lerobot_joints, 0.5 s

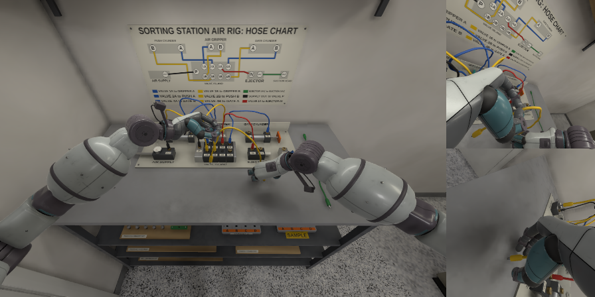R joints 38 54 -47 118 58 -56 -52, 579 -180 40, 49 -14 -86, 1 99 -15, 35, tips 21 31 153, 34 87 154, 9 86 154. L joints 41 45 -38 118 76 -43 68, 596 9 264, -19 -92 -34, -98 14 17, 0, tips 24 -47 134, 28 -65 136, 9 -56 79. Torso joints 563. Base. Head 0 45. Camera 117 0 665, 71 0 -71, 0 -100 0
{"right_j1.pos": 37.5, "right_j2.pos": 53.5, "right_j3.pos": -46.9, "right_j4.pos": 118.0, "right_j5.pos": 57.7, "right_j6.pos": -56.0, "right_j7.pos": -51.6, "right_grip.pos": 30, "right_thumb_x.pos": 21.4, "right_thumb_y.pos": 30.8, "right_thumb_z.pos": 153.0, "right_index_x.pos": 34.1, "right_index_y.pos": 86.8, "right_index_z.pos": 154.2, "right_middle_x.pos": 9.4, "right_middle_y.pos": 86.1, "right_middle_z.pos": 154.3, "left_j1.pos": 40.7, "left_j2.pos": 45.3, "left_j3.pos": -37.9, "left_j4.pos": 117.8, "left_j5.pos": 76.2, "left_j6.pos": -42.7, "left_j7.pos": 67.5, "left_grip.pos": 0, "left_thumb_x.pos": 24.2, "left_thumb_y.pos": -46.9, "left_thumb_z.pos": 133.6, "left_index_x.pos": 27.8, "left_index_y.pos": -64.8, "left_index_z.pos": 135.7, "left_middle_x.pos": 8.8, "left_middle_y.pos": -55.9, "left_middle_z.pos": 78.6, "t1.pos": 562.6, "forward.pos": 0.0, "left.pos": 0.0, "turn_left.pos": 0.0, "pan.pos": -0.1, "tilt.pos": 45.0}

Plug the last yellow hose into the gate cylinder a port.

{"right_j1.pos": 37.5, "right_j2.pos": 53.5, "right_j3.pos": -46.9, "right_j4.pos": 118.0, "right_j5.pos": 57.7, "right_j6.pos": -55.9, "right_j7.pos": -51.6, "right_grip.pos": 19, "right_thumb_x.pos": 21.5, "right_thumb_y.pos": 36.1, "right_thumb_z.pos": 153.0, "right_index_x.pos": 34.1, "right_index_y.pos": 79.1, "right_index_z.pos": 154.2, "right_middle_x.pos": 9.4, "right_middle_y.pos": 76.4, "right_middle_z.pos": 154.4, "left_j1.pos": 40.7, "left_j2.pos": 45.3, "left_j3.pos": -37.9, "left_j4.pos": 117.8, "left_j5.pos": 76.3, "left_j6.pos": -42.7, "left_j7.pos": 67.5, "left_grip.pos": 0, "left_thumb_x.pos": 28.0, "left_thumb_y.pos": -69.0, "left_thumb_z.pos": 119.2, "left_index_x.pos": 32.7, "left_index_y.pos": -44.8, "left_index_z.pos": 120.4, "left_middle_x.pos": 8.8, "left_middle_y.pos": -56.3, "left_middle_z.pos": 78.1, "t1.pos": 562.6, "forward.pos": 0.1, "left.pos": 0.0, "turn_left.pos": 0.0, "pan.pos": 0.0, "tilt.pos": 45.0}
